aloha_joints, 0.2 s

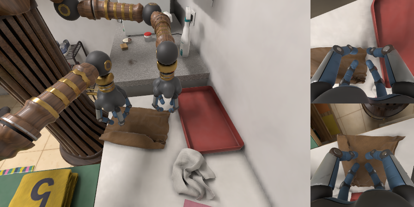R joints 44 83 -95 130 80 -94 32, 508 -133 885, 2 -6 -100, 59 81 -4, 37, tips 0 -31 177, 26 0 176, 0 26 176, -26 0 176. L joints 24 83 -91 92 82 -90 -58, 701 18 879, 0 0 -100, 59 81 0, 44, tips 0 32 179, 32 0 179, 0 -32 179, -31 0 179. Torso joints 251. Base. Camera 834 -444 1419, -26 62 -74, 94 33 -5
[0.424, 1.447, -1.582, 1.608, 1.439, -1.562, -1.015, 0.22, 0.000, 0.032, 0.179, 0.032, 0.000, 0.179, 0.000, -0.032, 0.179, -0.031, 0.000, 0.179, 0.776, 1.449, -1.657, 2.266, 1.397, -1.647, 0.555, 0.19, 0.000, -0.031, 0.177, 0.026, 0.000, 0.176, 0.000, 0.026, 0.176, -0.026, 0.000, 0.176, 0.251, 0.000, 0.000, 0.000]

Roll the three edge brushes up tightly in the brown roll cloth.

[0.422, 1.445, -1.583, 1.605, 1.436, -1.560, -1.017, 0.23, 0.000, 0.032, 0.179, 0.032, 0.000, 0.179, 0.000, -0.032, 0.179, -0.031, 0.000, 0.179, 0.736, 1.439, -1.661, 2.280, 1.394, -1.640, 0.606, 0.10, 0.000, -0.026, 0.175, 0.022, 0.000, 0.174, 0.000, 0.021, 0.174, -0.022, 0.000, 0.174, 0.252, 0.000, 0.000, 0.000]
